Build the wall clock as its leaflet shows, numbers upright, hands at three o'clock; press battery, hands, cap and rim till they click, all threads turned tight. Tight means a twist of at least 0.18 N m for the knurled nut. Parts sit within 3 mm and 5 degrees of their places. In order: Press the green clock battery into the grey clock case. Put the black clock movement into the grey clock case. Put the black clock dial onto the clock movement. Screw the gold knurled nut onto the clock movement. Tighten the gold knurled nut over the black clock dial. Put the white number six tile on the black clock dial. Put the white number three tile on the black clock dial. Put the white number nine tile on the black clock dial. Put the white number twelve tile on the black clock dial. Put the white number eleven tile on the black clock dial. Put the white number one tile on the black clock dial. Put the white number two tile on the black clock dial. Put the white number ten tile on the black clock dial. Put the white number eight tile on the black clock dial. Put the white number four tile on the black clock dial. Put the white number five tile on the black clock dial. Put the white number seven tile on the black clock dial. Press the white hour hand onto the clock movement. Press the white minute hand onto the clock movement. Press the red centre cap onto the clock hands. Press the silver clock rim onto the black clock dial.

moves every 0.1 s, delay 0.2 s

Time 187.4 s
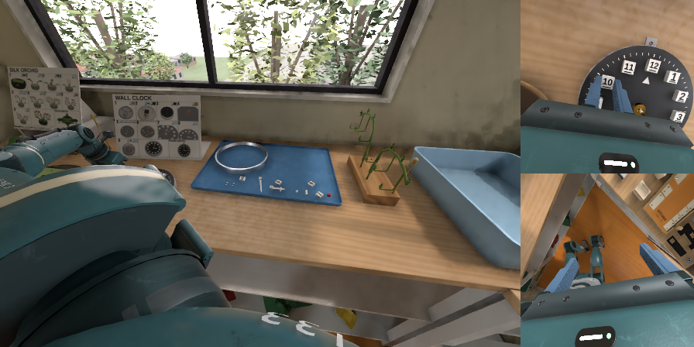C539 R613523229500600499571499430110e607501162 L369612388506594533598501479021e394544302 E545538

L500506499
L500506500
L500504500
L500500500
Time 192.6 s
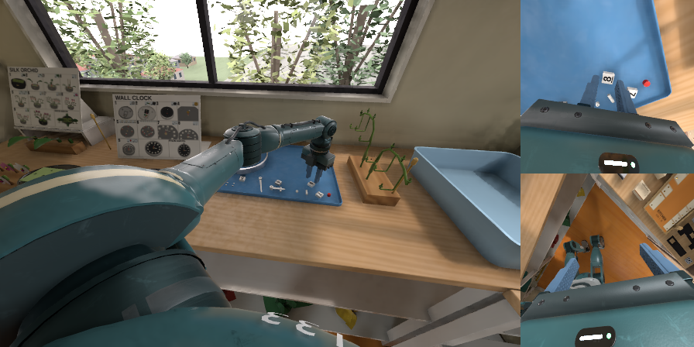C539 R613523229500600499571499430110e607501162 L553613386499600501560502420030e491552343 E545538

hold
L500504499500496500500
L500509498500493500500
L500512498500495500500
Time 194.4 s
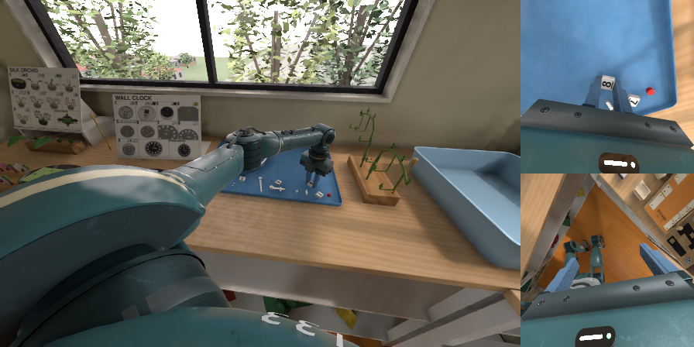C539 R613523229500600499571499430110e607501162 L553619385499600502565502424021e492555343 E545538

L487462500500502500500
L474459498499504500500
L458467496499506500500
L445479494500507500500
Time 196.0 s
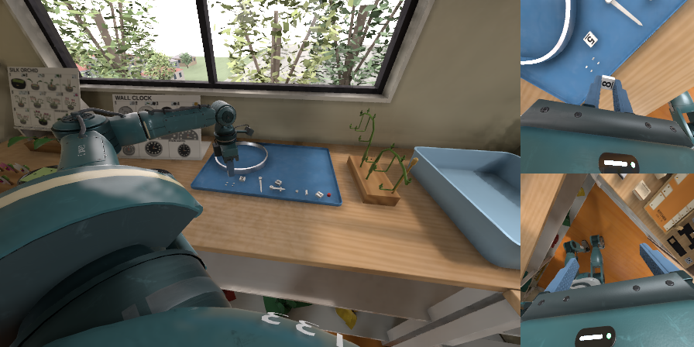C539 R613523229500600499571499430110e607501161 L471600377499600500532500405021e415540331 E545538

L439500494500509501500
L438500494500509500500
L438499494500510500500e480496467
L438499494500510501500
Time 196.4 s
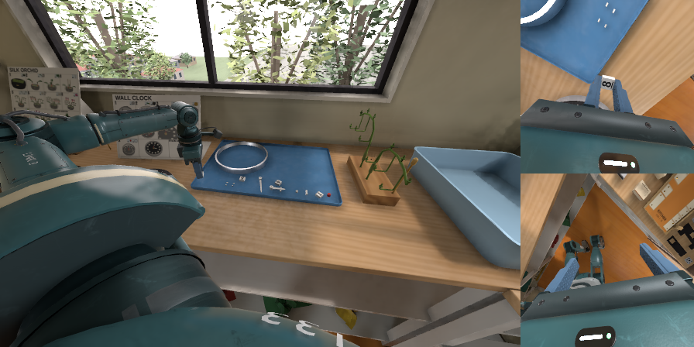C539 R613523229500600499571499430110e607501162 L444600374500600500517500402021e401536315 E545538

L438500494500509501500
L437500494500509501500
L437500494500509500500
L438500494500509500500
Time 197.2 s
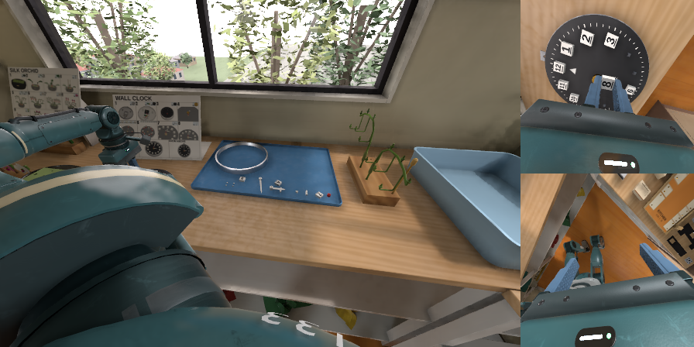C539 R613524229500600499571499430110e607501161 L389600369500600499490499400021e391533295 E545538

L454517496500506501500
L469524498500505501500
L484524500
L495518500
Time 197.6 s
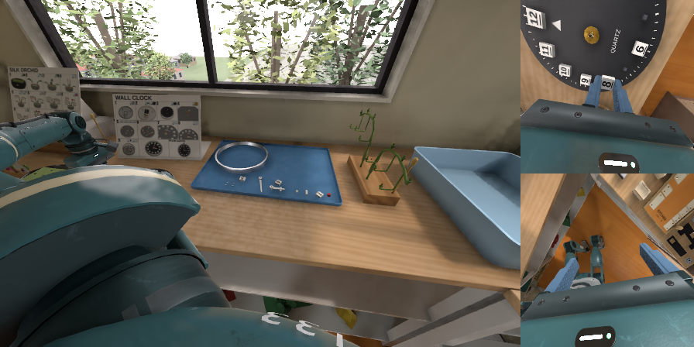C539 R613523229500600499571499430110e607501162 L367605366500600499481499402021e391536296 E545538

L500509500
L501503500
hold
hold
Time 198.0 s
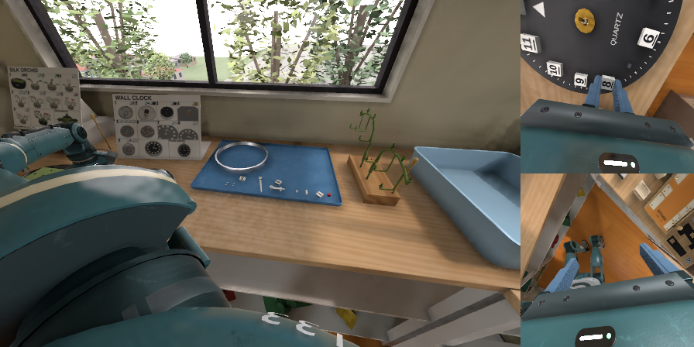C539 R613523229500600499571499430110e607501162 L365611366500600499479499402021e392539298 E545538

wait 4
L500501501
L500503501
L500505501
L500505500
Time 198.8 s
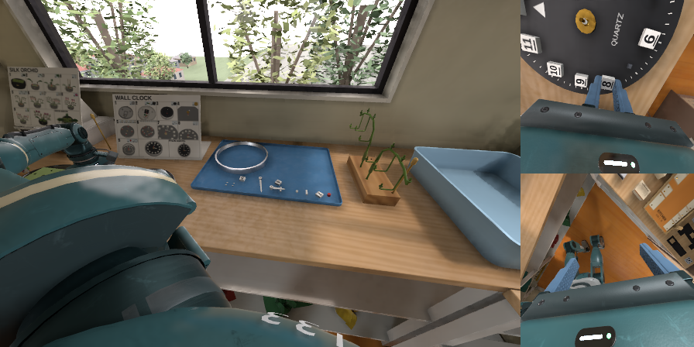C539 R613523229500600499571499430110e607501162 L365611366500600499479499402021e392540298 E545538

L500505500
L500506500
L500506500
L500504500
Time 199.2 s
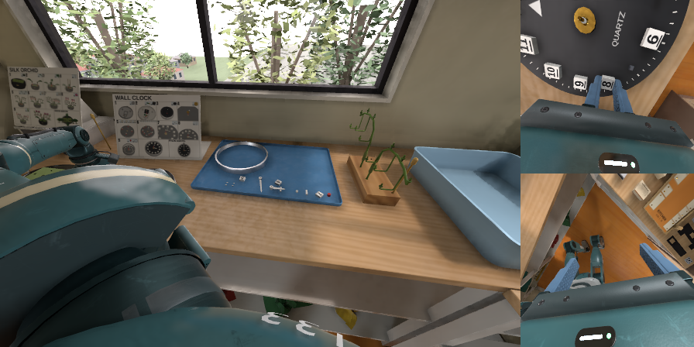C539 R613523229500600499571499430110e607501162 L365614366500600499479499402021e392540299 E545538

L500500500
hold
hold
hold
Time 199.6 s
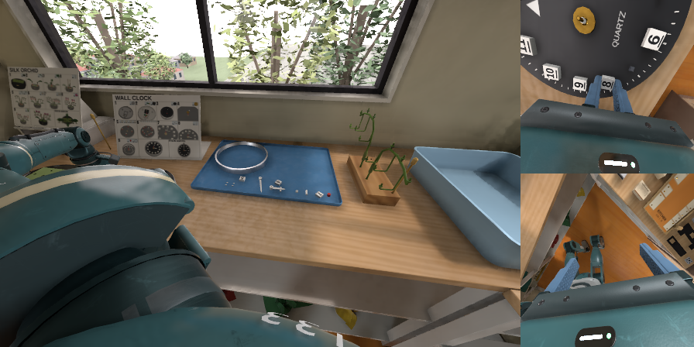C539 R613523229500600499571499430110e607501162 L365614366500600499479499402021e392541299 E545538

hold
hold
L500500500500500500510
L500500500500500500509
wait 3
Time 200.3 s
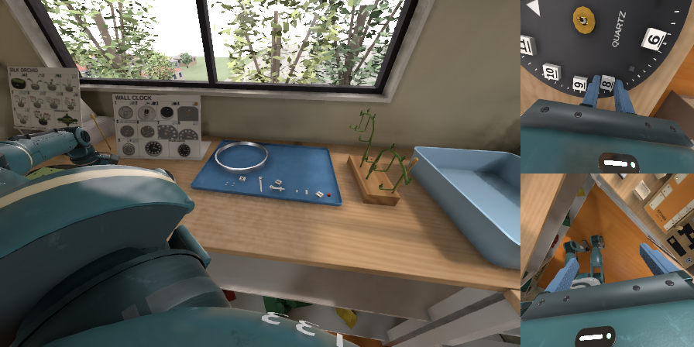C539 R613523229500600499571499430110e607501162 L365614366500600499479499402030e392541299 E545538

hold
L501487500
L505475501500501501500
L521469502500502501500
L539471505500503500500
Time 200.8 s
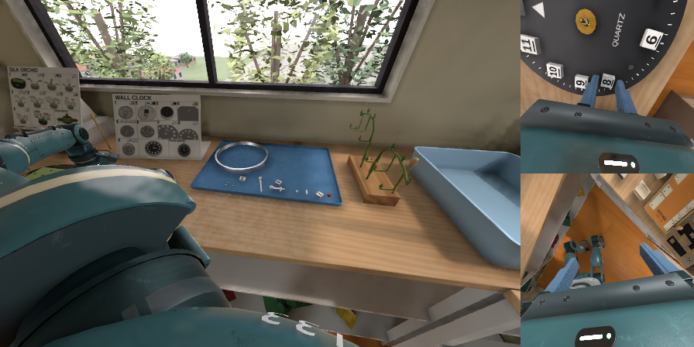C539 R613523229500600499571499430110e607501161 L365610366500600499479499402030e392540298 E545538

L553481508500504500500
L562491508499504500500
L564498508499504499500
L564500508500505499500
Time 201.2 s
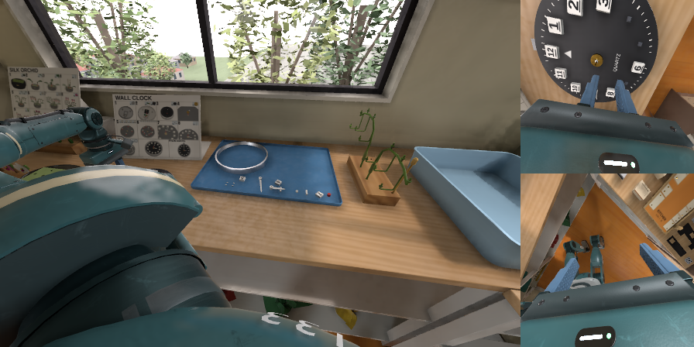C539 R613523229500600499571499430110e607501162 L383600369498600499474499403030e391534295 E545538

L565501509500505499500
L565501509500505499500e508505521
L564501508500506500500e510507524
L563501508500506500500e513506527
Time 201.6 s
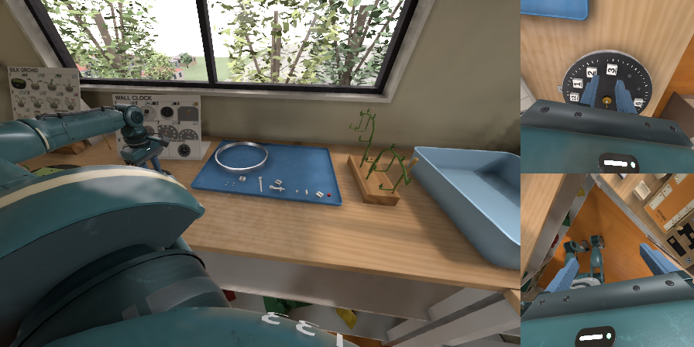C539 R613523229500600499571499430110e607501162 L411600373499600499468499405030e393533300 E545538

L564501508500506499500
L563501508500506499500
L565500509500506499500
L564501509500506500500
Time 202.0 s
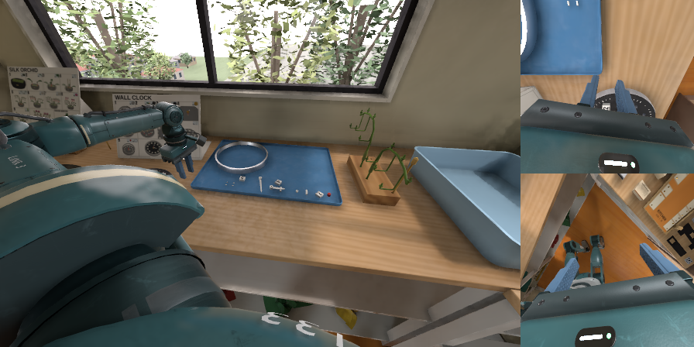C539 R613523229500600499571499430110e607501162 L439600377499600500459499409030e398536311 E545538

L564501509500506500500
L563501508500505500500
L563500508500505499500
L564501509500505499500e545508532
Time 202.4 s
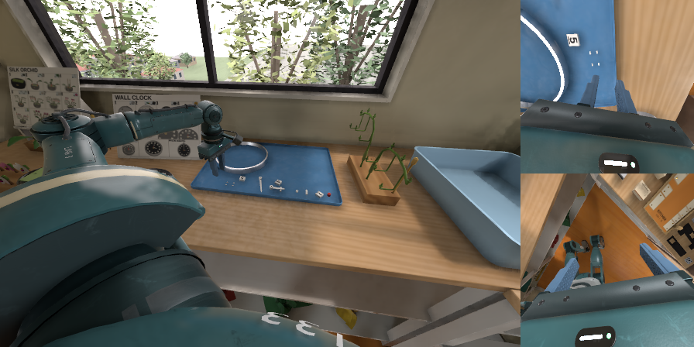C539 R613523229500600499571499430110e607501162 L467600380498600500451499413030e411539327 E545538

L564501509500505500500e549505529
L564501508500505500500
L562505508501505500500
L558511508501505499500
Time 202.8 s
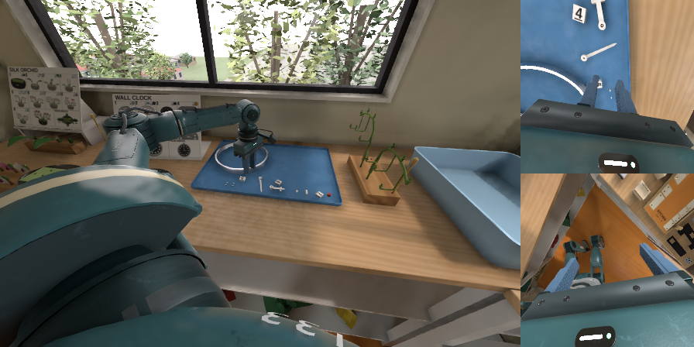C539 R613523229500600499571499430110e607501162 L495600384498600500445499417030e430543341 E545538

L545520506500504499500
L530527504500503500500
L515527503
L504520501
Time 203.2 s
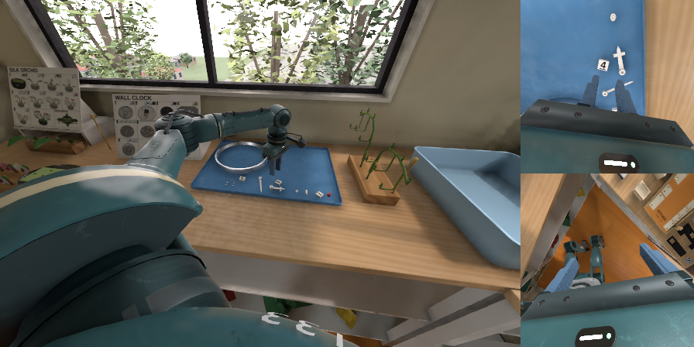C539 R613523229500600499571499430110e607501162 L517606387498600500440499420030e452547348 E545538

L499510500
L499503500
hold
L500500500
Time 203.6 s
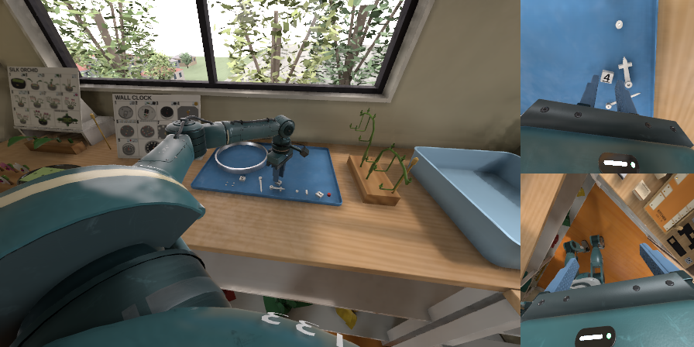C539 R613523229500600499571499430110e607501162 L520614388498600500439499421030e457550348 E545538

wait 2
L500504500
L500508500
L500511500
L500511500
L500509499
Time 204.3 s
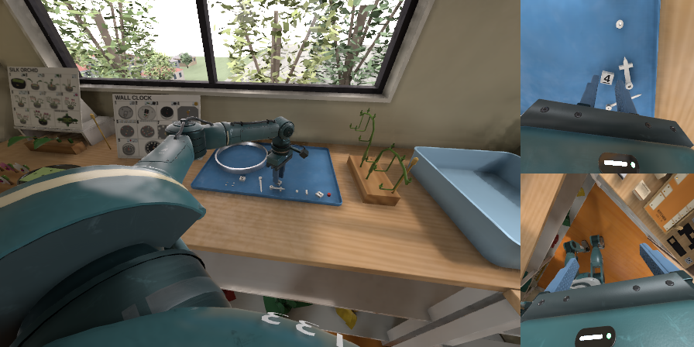C539 R613523229500600499571499430110e607501162 L520615388498600500439499421030e457551348 E545538

L500506500
hold
hold
L500500500500500500479
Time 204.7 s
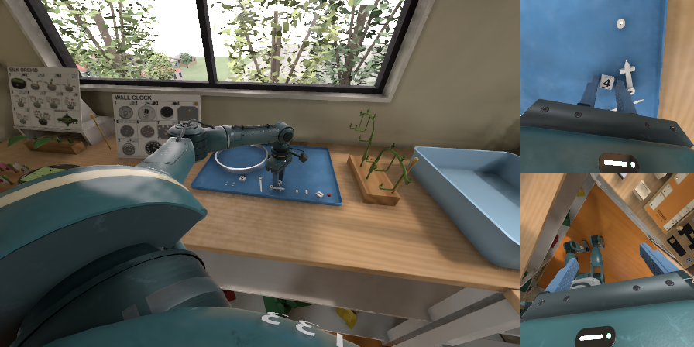C539 R613523229500600499571499430110e607501162 L520619388498600500439499421030e457552348 E545538

hold
hold
hold
hold
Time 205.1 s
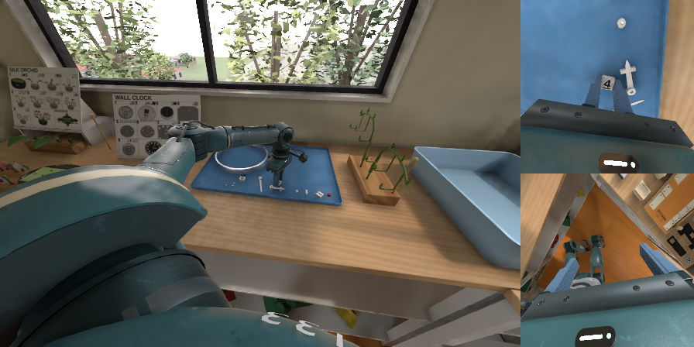C539 R613523229500600499571499430110e607501162 L520619388498600500439499421022e457552348 E545538

hold
L500487500e497493500
L498474499500499500500e494486501
L489463497500492500500
L477459494500485500500
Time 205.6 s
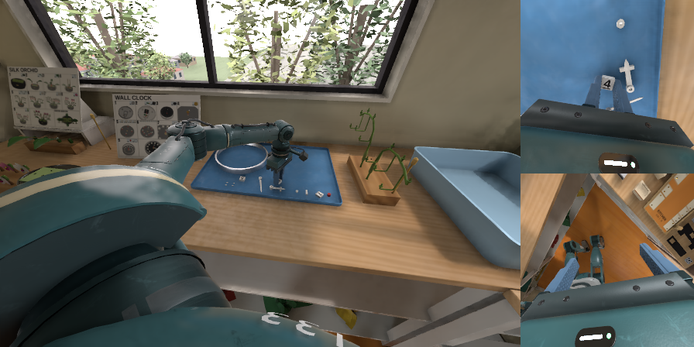C539 R613523229500600499571499430110e607501161 L520616388498600501439500421021e457552348 E545538

L460466491500480500500
L447478487500476500500
L440490485499474500500
L438496485499472500500
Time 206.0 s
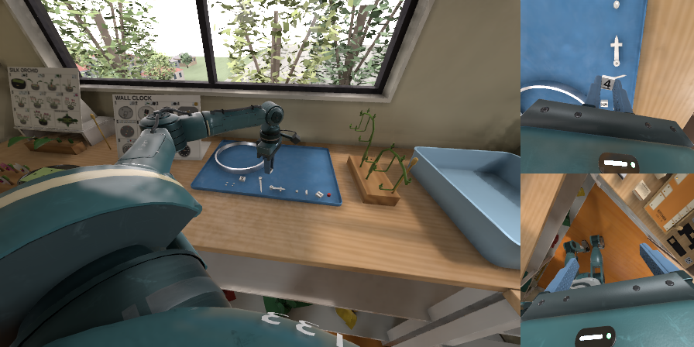C539 R613523229500600499571499430110e607501162 L507601385499600501459501409021e445545346 E545538

L438499485499470500500
L437500484499469500500
L438500484499468500500
L439500485500468500500
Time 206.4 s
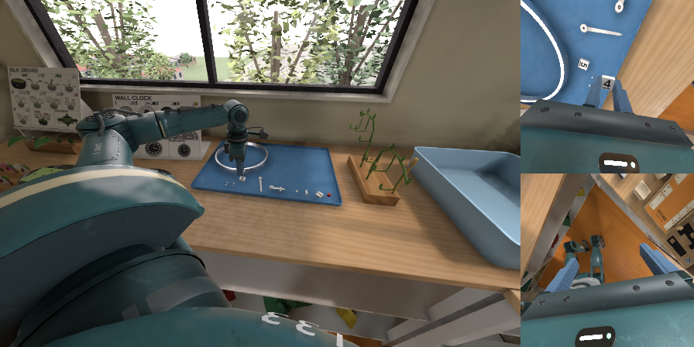C539 R613523229500600499571499430110e607501162 L480599378499600501502501400021e422542336 E545538

L439500485500468500500e463491459
L439500485499468500500e469494459
L440500486499469500500e473493458
L439500486499470501500e478492460
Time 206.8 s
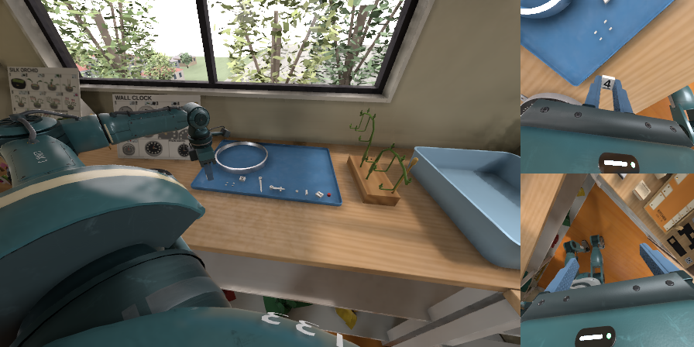C539 R613523229500600499571499430110e607501162 L454599371500600500548500412021e403537319 E545538

L438500485500470501500e481492459
L440500485500472501500e485495462
L440503486500473500500
L443508487500475500500
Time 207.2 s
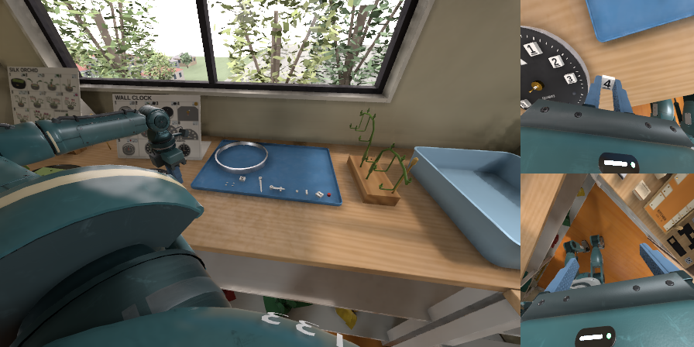C539 R613523229500600499571499430110e607501162 L427599365500600500582500443021e393534301 E545538

L454517489500479500500
L470524493500484500500
L484523497500490501500
L495517499
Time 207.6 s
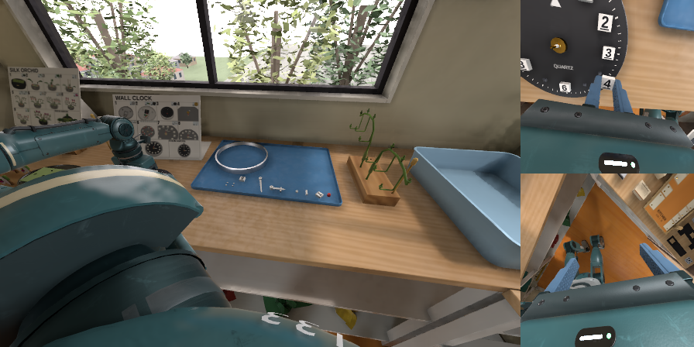C539 R613523229500600499571499430110e607501162 L405605359500600499597499474021e389533288 E545538

L500509500
L501503500
hold
L500500500
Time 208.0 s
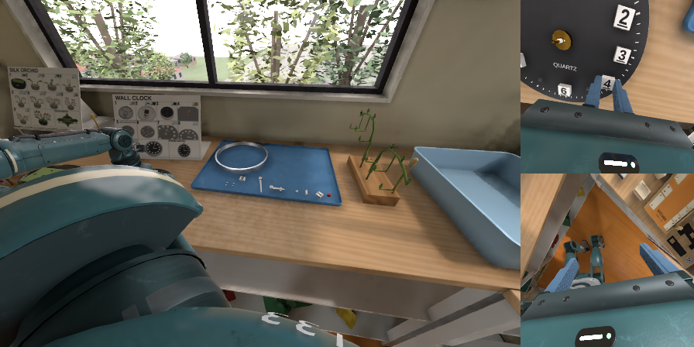C539 R613523229500600499571499430110e607501161 L403611359499600499598501479021e389534288 E545538

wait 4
L501501501499500499500
L501503501
L500505501
L500505500
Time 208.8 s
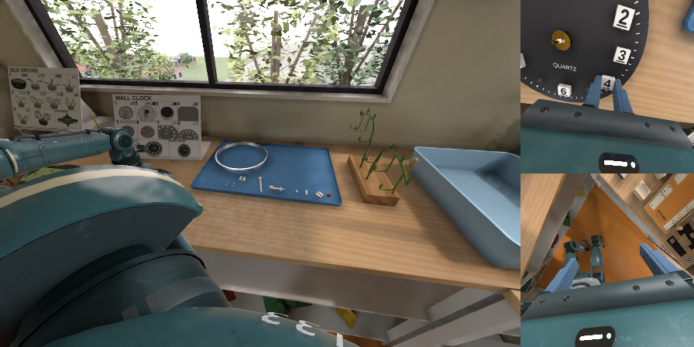C539 R613523229500600499571499430110e607501162 L403612359500600499598500479021e389534288 E545538

L500505500
L500506500
L500506500
L500504500
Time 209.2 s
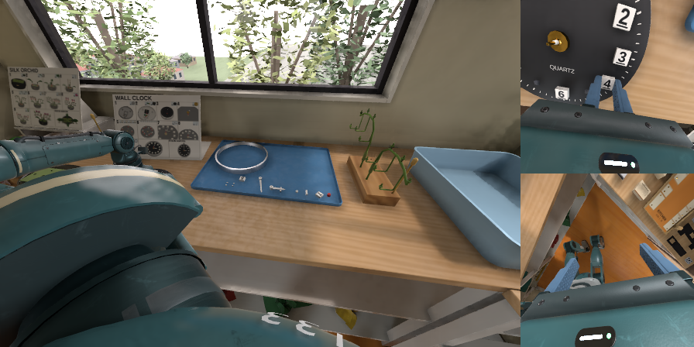C539 R613523229500600499571499430110e607501162 L403614359500600499598500479021e390534289 E545538

L500500500
hold
hold
hold
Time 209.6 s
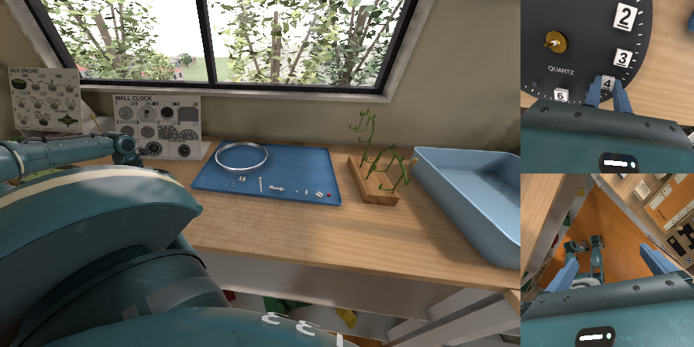C539 R613523229500600499571499430110e607501162 L403615359500600499598500479021e390534290 E545538

hold
hold
L500500500500500500510
L500500500500500500509
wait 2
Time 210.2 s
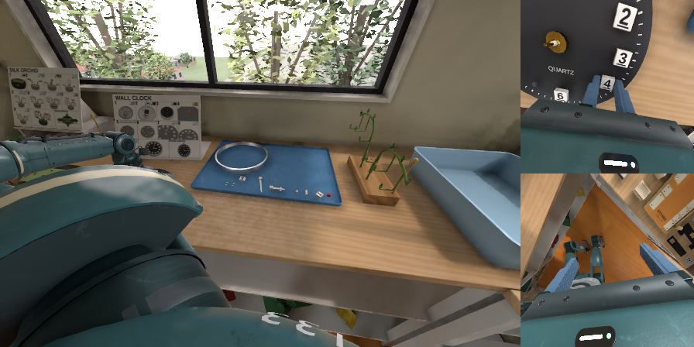C539 R613523229500600499571499430110e607501162 L403615359500600499598500479031e390534289 E545538

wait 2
L500489500
L503478501500502500500
L514471506500508500500
L528471512500514500500
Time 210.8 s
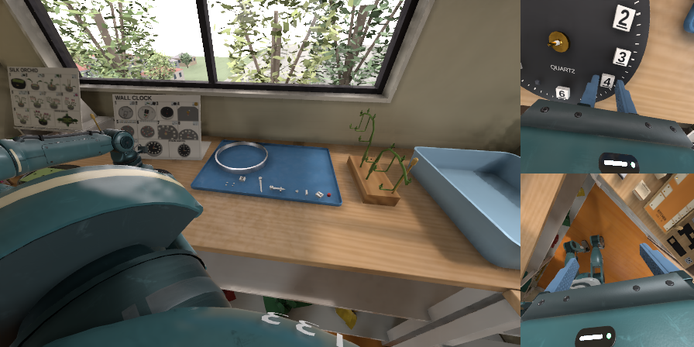C539 R613523229500600499571499430110e607501161 L403611359500600499598499479030e390534289 E545538

L542479518500521500500
L549489521500526500500
L552497522500529500500e513509537
L554500523500530500500e516512539
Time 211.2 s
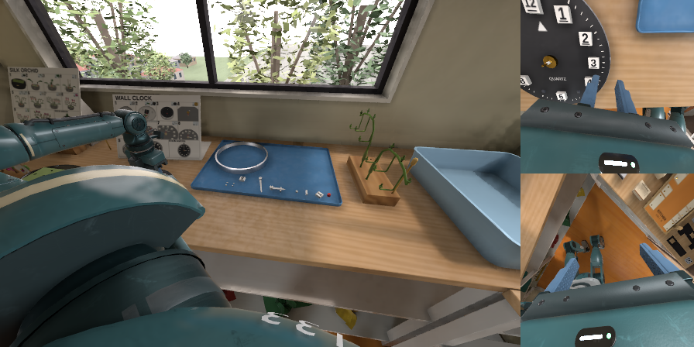C539 R613523229500600499571499430110e607501162 L417601365500600499590499456030e391532294 E545538

L555500524501532500500
L553500523501533500500
L553501523500533500500
L553501523500533500500
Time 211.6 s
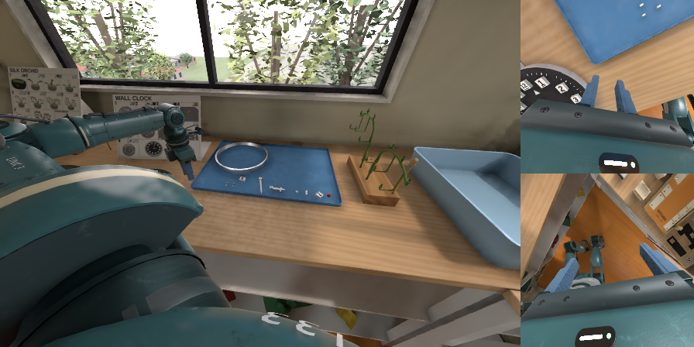C539 R613524229500600499571499430110e607501161 L440600375499600499560500420030e398536310 E545538

L554501523500532500500
L553502523501531500500
L551507522501529499500
L547512520500526499500
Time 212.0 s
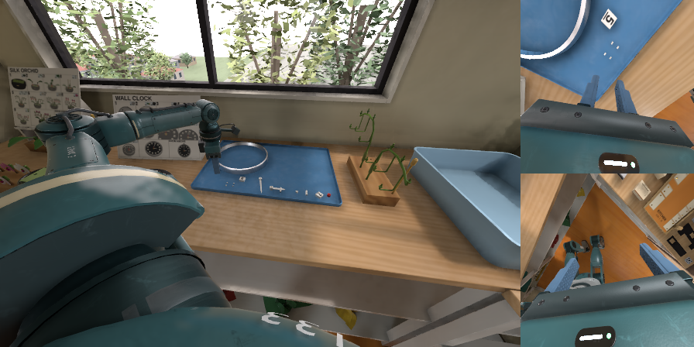C539 R613524229500600499571499430110e607501161 L464601385499600499514499401030e412540328 E545538

L535520515500522500500
L522526509501517500500
L509523504501509500500
L502516501
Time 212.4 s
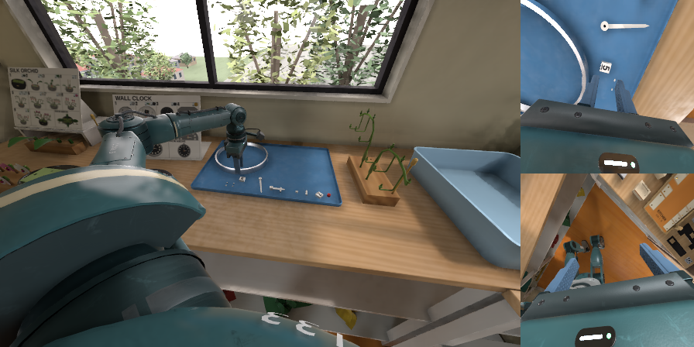C539 R613524229500600499571499430110e607501161 L481607393499600499477499403030e428544339 E545538

L499509501
hold
L500500500
hold
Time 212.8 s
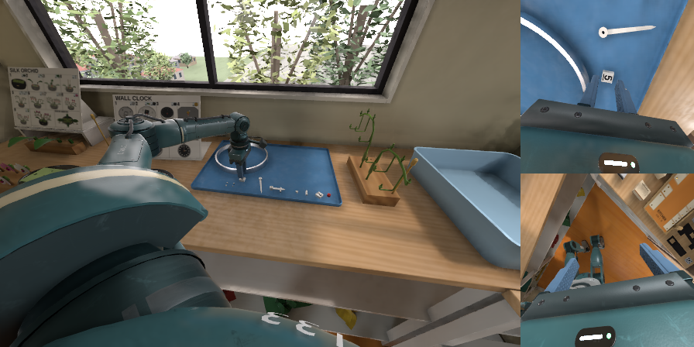C539 R613524229500600499571499430110e607501161 L483613394499600500472500404030e431546341 E545538

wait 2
L499505499500498500500
L499510499500496500500
L499513499
L500513500500499500500
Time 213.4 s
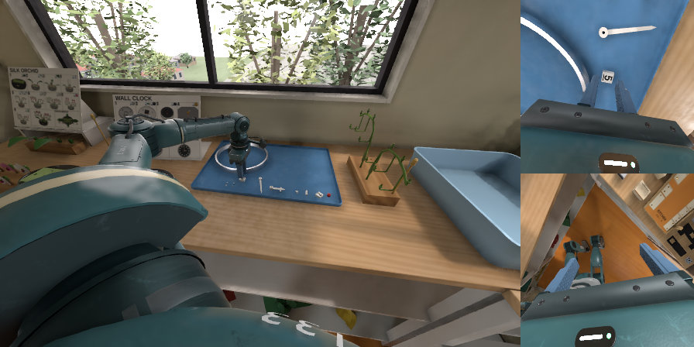C539 R613524229500600499571499430110e607501161 L483614394499600500473500404030e431547341 E545538

L500511500
L500507500
hold
hold
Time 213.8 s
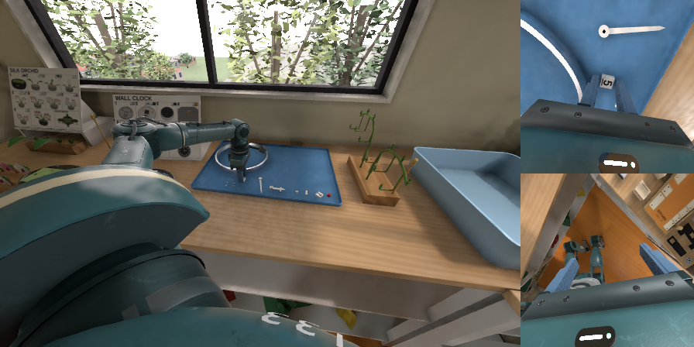C539 R613524229500600499571499430110e607501161 L483619393499600500476500403030e431548341 E545538

L500500500500500500480
hold
hold
hold
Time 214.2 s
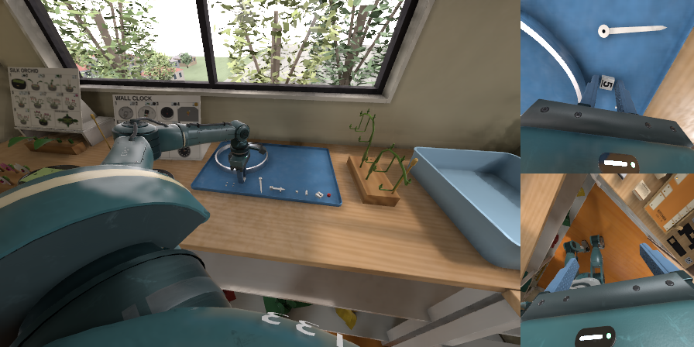C539 R613524229500600499571499430110e607501161 L483620393499600500476500403026e431548341 E545538

hold
hold
L500488500
L499475499500498500500
L492464496500488500500
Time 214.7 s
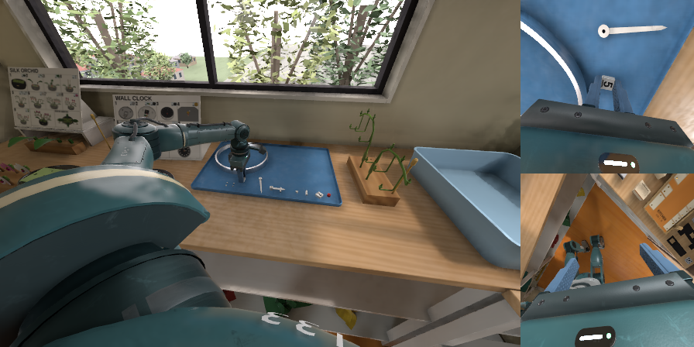C539 R613524229500600499571499430110e607501161 L482620393498600500476500403021e431548341 E545538

L484461493500477500500
L472468487500468500500
L461478482499463500500
L455487480499459499500
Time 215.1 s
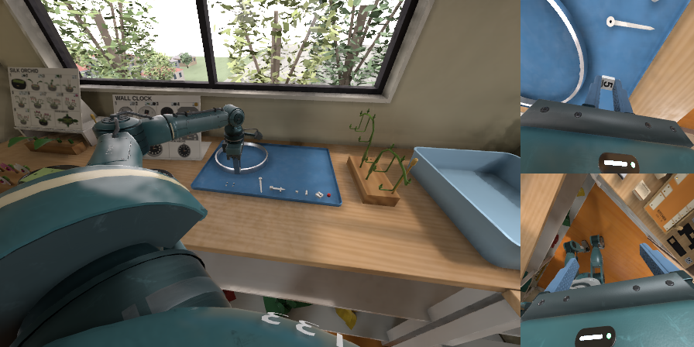C539 R613524229500600499571499430110e607501161 L478605391499600501500501400021e426544338 E545538

L453494479500456499500
L453498478500454500500e467492468
L452500477499452500500e469495466
L453500478499451500500
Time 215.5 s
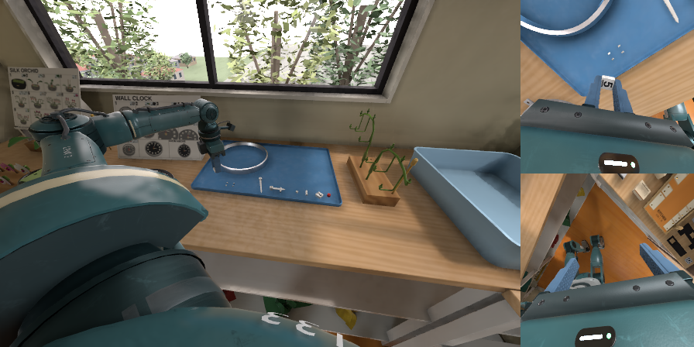C539 R613524229500600499571499430110e607501161 L458600382500600501559501419021e411539327 E545538

L452500478499449500500
L452500478499449500500
L453499479500450500500e481494462
L453500479500451500500
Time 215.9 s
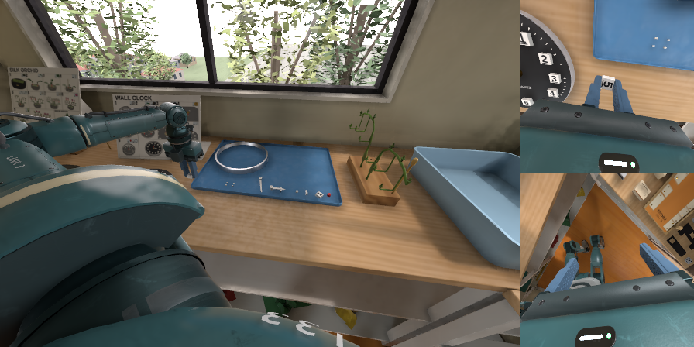C539 R613523229500600499571499430110e607501162 L437600372500600500598500482021e398535311 E545538

L452500479499451500500
L452500479499453500500
L453501479500455500500e492496468
L454505479500458500500e494498471
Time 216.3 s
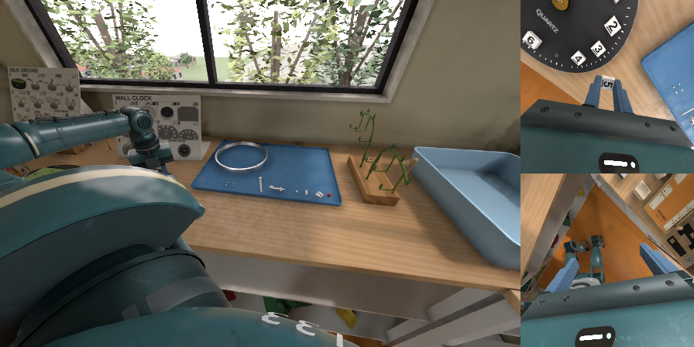C539 R613523229500600499571499430110e607501162 L417600363500600499585500553021e391532295 E545538

L457510481500461500500e496498476
L467517485499467500500e497503483
L478522490500474500500e498506491
L489521496500485501500e500503500
